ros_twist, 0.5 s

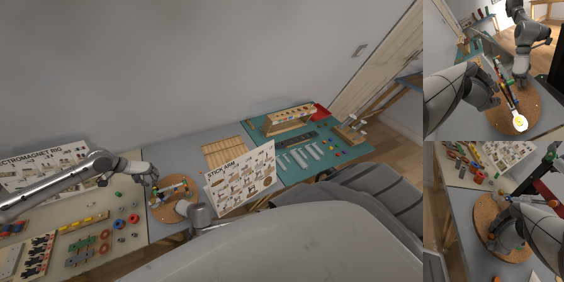R 322 38 30, 0 0 -100, 80 60 0, 20, tips 16 32 134, 25 69 135, 7 68 135, -11 44 72. L 467 130 214, -21 1 -98, 6 100 0, 11, tips 16 -37 134, 25 -64 136, 7 -64 135, -11 -65 131. Base. Head -24 52. Camera 123 -29 856, 56 -25 -79, -41 -91 0

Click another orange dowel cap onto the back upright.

right_twist: {linear: {x: 0.000, y: 0.000, z: -0.001}, angular: {x: 0.00, y: 0.00, z: 0.00}}
right_gripper: {position: 0.011}
right_thumb: {thumb_x: 0.000, thumb_y: 0.006, thumb_z: 0.002}
right_index: {index_x: 0.000, index_y: -0.012, index_z: 0.000}
right_middle: {middle_x: 0.000, middle_y: -0.013, middle_z: 0.000}
right_ring: {ring_x: 0.000, ring_y: 0.000, ring_z: 0.000}
left_twist: {linear: {x: 0.000, y: 0.000, z: 0.000}, angular: {x: 0.00, y: 0.00, z: 0.00}}
left_gripper: {position: 0.011}
left_thumb: {thumb_x: 0.000, thumb_y: 0.000, thumb_z: 0.000}
left_index: {index_x: 0.000, index_y: 0.000, index_z: 0.000}
left_middle: {middle_x: 0.000, middle_y: 0.000, middle_z: 0.000}
left_ring: {ring_x: 0.000, ring_y: 0.000, ring_z: 0.000}
cmd_vel: {linear: {x: 0.000, y: 0.000}, angular: {z: 0.000}}
head: {pan: 0.00, tilt: 0.00}
